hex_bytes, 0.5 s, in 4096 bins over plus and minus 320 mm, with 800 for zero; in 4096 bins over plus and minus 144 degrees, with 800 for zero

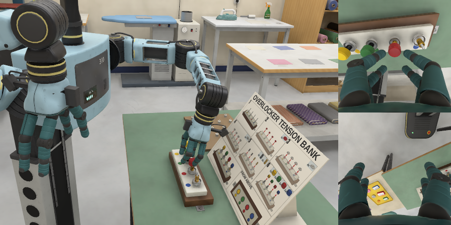R -191 312 481, 0 100 0, 28 0 96, 112, tips 19 -66 131, 19 66 131, -19 66 131, -19 -66 131. L 88 550 819, -25 97 -2, 7 0 -100, 33, tips 19 24 131, 19 -25 131, -19 -24 131, -19 24 131. Base. Camera 660, 2 44 90, 100 -5 0

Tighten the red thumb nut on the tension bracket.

8008008008008008000008008008008008008008008008008008008008368617F171780148CB54800800800800800800800800800800800800800800800
